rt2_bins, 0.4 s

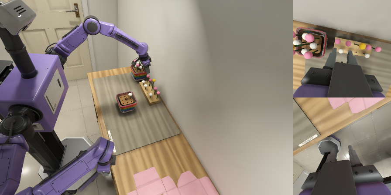R 409 -343 191, 0 0 -100, 2 -100 0, 40. L 648 381 205, 28 10 -95, 34 -94 0, 36. Base. Camera 485 -606 989, 13 66 -74, 99 -7 12

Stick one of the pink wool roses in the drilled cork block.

0 128 128 128 128 128 128 146 135 138 86 128 128 128 157 128 128 128
